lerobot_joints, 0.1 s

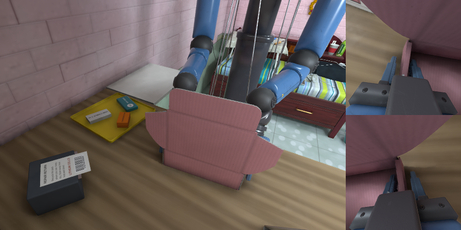R joints -5 1 90 -4 -58 7, 563 -183 829, 55 -1 -84, -1 -100 0, 34. L joints -25 7 83 -15 -59 28, 562 48 827, 55 -1 -83, -1 -100 0, 34. Torso joints 743. Base. Camera 992 -31 1300, -77 -26 -58, -35 93 5
{"right_j1.pos": -5.3, "right_j2.pos": 1.4, "right_j3.pos": 89.7, "right_j4.pos": -3.8, "right_j5.pos": -58.2, "right_j6.pos": 6.7, "right_grip.pos": 37, "left_j1.pos": -24.9, "left_j2.pos": 6.8, "left_j3.pos": 82.8, "left_j4.pos": -15.3, "left_j5.pos": -59.4, "left_j6.pos": 28.5, "left_grip.pos": 36, "t1.pos": 743.0, "forward.pos": 0.0, "left.pos": 0.0, "turn_left.pos": 0.0}

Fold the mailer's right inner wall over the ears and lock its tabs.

{"right_j1.pos": -8.7, "right_j2.pos": 1.6, "right_j3.pos": 89.8, "right_j4.pos": -12.0, "right_j5.pos": -59.1, "right_j6.pos": 10.3, "right_grip.pos": 1, "left_j1.pos": -24.7, "left_j2.pos": 7.1, "left_j3.pos": 81.7, "left_j4.pos": -15.6, "left_j5.pos": -58.2, "left_j6.pos": 28.8, "left_grip.pos": 36, "t1.pos": 742.2, "forward.pos": 0.0, "left.pos": 0.0, "turn_left.pos": 0.0}
